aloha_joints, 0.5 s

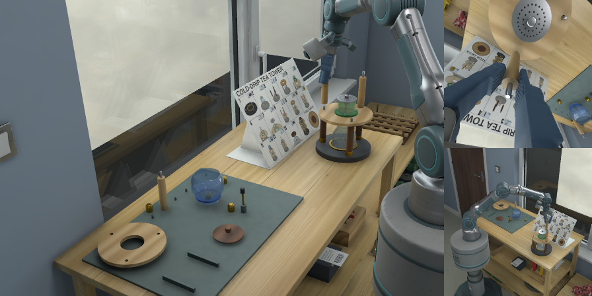R joints 42 41 69 7 65 -60, 559 -436 272, 14 4 -99, -26 96 0, 22. Torso joints 205. Base. Camera -190 1222 946, 52 -72 -46, -82 -57 -4
[0.731, 0.715, 1.205, 0.130, 1.143, -1.048, 0.25, 0.205, 0.000, 0.000, 0.000]

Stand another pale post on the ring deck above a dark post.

[0.731, 0.735, 1.239, 0.132, 1.089, -1.055, 0.00, 0.205, 0.000, 0.000, 0.000]
